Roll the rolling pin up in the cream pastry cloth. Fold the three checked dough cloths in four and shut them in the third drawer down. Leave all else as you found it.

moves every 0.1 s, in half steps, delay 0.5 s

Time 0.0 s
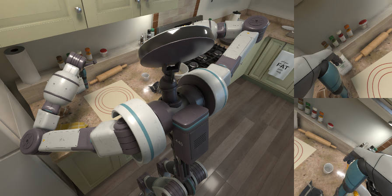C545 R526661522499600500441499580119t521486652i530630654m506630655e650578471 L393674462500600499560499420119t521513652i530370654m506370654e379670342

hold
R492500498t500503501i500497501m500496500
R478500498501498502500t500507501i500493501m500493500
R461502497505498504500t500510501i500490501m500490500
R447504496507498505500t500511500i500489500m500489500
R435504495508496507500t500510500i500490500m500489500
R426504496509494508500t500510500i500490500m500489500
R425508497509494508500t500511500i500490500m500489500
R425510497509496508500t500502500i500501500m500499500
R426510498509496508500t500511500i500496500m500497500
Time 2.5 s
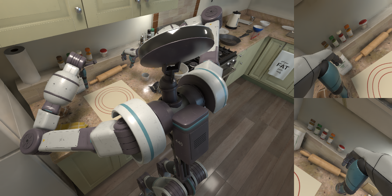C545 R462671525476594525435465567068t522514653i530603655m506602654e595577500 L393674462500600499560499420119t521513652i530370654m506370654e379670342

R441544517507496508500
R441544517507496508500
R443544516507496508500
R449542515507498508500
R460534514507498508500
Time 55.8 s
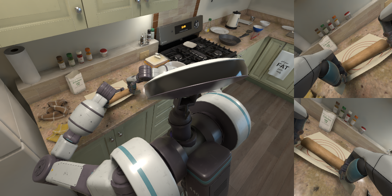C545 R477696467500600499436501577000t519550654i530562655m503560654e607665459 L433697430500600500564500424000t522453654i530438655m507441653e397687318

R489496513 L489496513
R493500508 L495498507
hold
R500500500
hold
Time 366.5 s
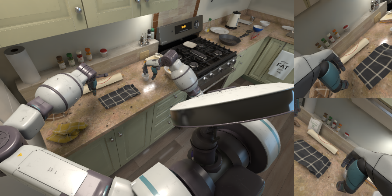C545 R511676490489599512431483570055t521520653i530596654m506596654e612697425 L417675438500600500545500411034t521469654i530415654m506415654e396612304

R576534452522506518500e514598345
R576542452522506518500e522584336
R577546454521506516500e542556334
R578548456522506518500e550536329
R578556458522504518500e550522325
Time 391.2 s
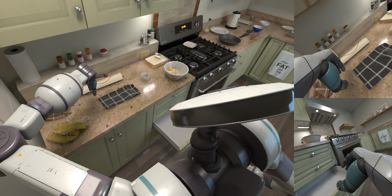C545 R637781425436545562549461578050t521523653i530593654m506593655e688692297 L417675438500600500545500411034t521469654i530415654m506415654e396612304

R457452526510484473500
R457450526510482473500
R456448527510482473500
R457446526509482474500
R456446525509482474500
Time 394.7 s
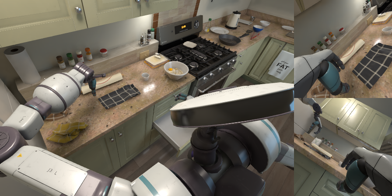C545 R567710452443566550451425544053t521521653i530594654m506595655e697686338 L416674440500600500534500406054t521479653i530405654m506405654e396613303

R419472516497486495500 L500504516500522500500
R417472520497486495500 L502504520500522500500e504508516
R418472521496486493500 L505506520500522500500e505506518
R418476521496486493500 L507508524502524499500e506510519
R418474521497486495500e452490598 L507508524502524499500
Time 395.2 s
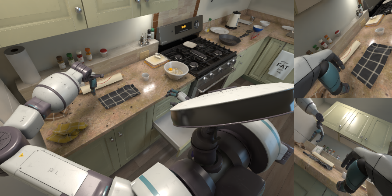C545 R546701455435560547451420534053t521521653i530594654m506595655e687696356 L417675442500600499519499402054t521479653i530405654m506405654e396614305

R418478521497488495500e448490594 L507508524500522500500
R420480520497488495500e449480596 L508508526500522500500
R422480521497486495500e452468594 L509506527502522499500
R428484520494486494500 L509510525502522499500
R433488520496486493500 L511510524500524500500
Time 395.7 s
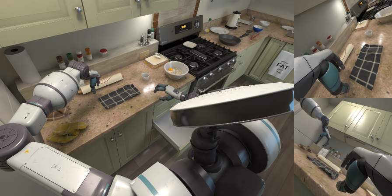C545 R524695460433564537443423530053t521521653i530594654m506595655e676695382 L418676448500600499498499400054t521479653i530405654m506405654e398617310

R438492517496486493500 L511508524500524500500
R443494514497484490500e458450572 L511510524500522500500
R449496515498482488500e457452566 L511508524500520500500
R453498515499478482500e449460561 L513508523500518500500
R455498514499474478500e438478553 L515510522500518500500
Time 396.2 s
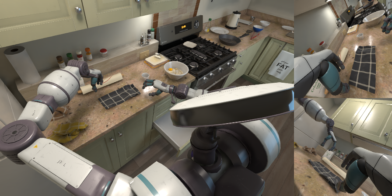C545 R504690464433569527435428525053t521521653i530594654m506595655e663688405 L420678454500600500478499402054t521479653i530405654m506405654e401622317

R455496514501474477500 L515510522500518500500
R457496513501474477500 L514510524500516500500
R459496512501474477500 L514512524500516500500
R460496511500474475500 L517512525500518500500
R460498511500474475500 L519512526500518500500
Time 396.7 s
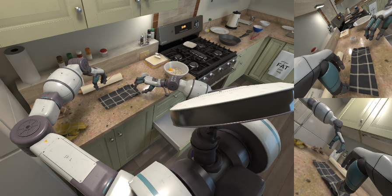C545 R491690467438577516424436515053t521521653i530594654m506595655e654679419 L423680460500600499462499408054t521479653i530405654m506405654e404625324

R462496510501474477500 L519510526503518501500
R464498509501474477500 L521514525501518502500
R465496506501476477500 L521516525500518500500e529506539
R463498503500476475500 L524516526500516500500
R463498500500476475500 L524518526500516500500
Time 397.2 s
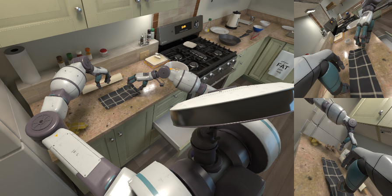C545 R481690470454589504411454495053t521521653i530594654m506595655e634677430 L427683466500600499447499415054t521479653i530405654m506405654e410629333

R464496497503474477500 L527520524500518500500
R466502492507474480500e422466517 L529524523500518500500
R464516488511474482500e431472512 L533532525501516502500
R464528486514474485500 L535538529501514502500
R468542484516476488500 L535548526498514501500
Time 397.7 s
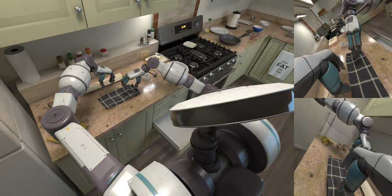C545 R471690471476597495408475471053t521521653i530594654m506595655e607671440 L433688473500600500433500425054t521479653i530405654m506405654e419633345

R471540485516478491500 L531542526500512500500
R477534488512482493500 L526532522501510502500
R485526490508488493500 L520526514501506502500
R492512493505494497500 L511512507
hold
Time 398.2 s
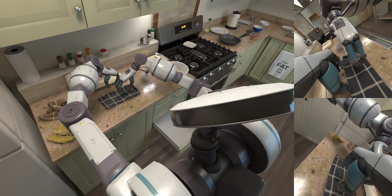C545 R463695468491600501415492449053t521521653i530594654m506595655e589666443 L441697480500600500423500436054t521479653i530405654m506405654e430638356

hold
hold
hold
R500506500 L500506500
R500512500 L500512500
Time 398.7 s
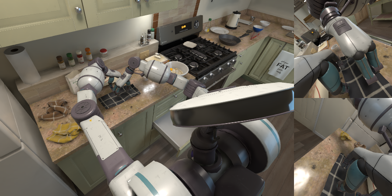C545 R459701466495600507420500440053t521521653i530594654m506595655e583666442 L446702483500600500420500440054t521479653i530405654m506405654e437641361

R500518500 L500518500
R499522503 L500522500
R499528503 L500528500
R501532502 L500532500
R500530500 L500530500
R498524501 L500524500
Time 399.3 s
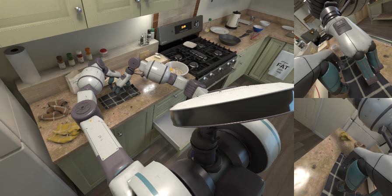C545 R459702466494600507420500440053t521521653i530594654m506595655e584667442 L446704483499600500420500440054t521479653i530405654m506405654e437642361

R498518501 L500518500e506502506
R500514500 L500514500e505498504
R500508500 L500508500e502498503
Le501502502
hold
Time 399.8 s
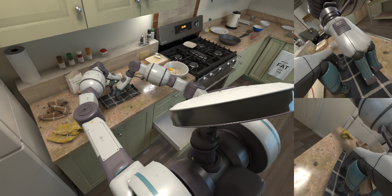C545 R459709466495600507420500440053t521521653i530594654m506595655e584670441 L446710483499600500420500440054t521479653i530405654m506405654e438645361

hold
hold
hold
hold
L502500499
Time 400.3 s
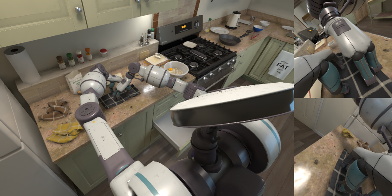C545 R459712466494600507420500440053t521521653i530594654m506595655e583671440 L446713483499600500420500440054t521479653i530405654m506405654e439645362

hold
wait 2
R500502500
R501506502 L500504500
R501510502 L500508500
R500510500 L500510500
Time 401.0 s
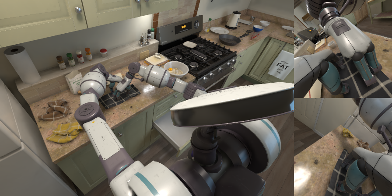C545 R459712466494600507420500440053t521521653i530594654m506595655e583671440 L446713483499600500420500440054t521479653i530405654m506405654e439645361

R500510500 L498510501
R498510501 L498510501
R498512501 L500510500
Ri499501501 L501508502
R501510502i499502501 L499508503
R501510502501500497500 L499508503t501499500
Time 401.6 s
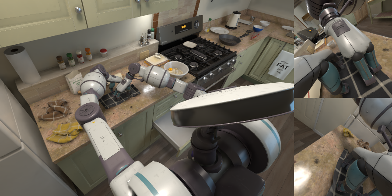C545 R459713466494600507420499440053t521521653i530594654m506595655e583672440 L446715483499600500420500440054t521479653i530405654m506405654e439646362

Ri500503500
Rt501501500
hold
Ri501503501 Li500500501
R499510503500500500500i501504501 L499508503498500501500
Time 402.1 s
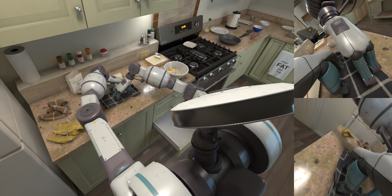C545 R459714466494600506420499440053t521521653i529593655m506595655e583672439 L446716483499600500420499440054t521480653i530405654m506405654e440647362

Rt502500500 Lm500500501
R499510503500500500500 Lt501499500
L498510501t501499500
hold
Lm500498501
Rt501500501 Li500498500
hold
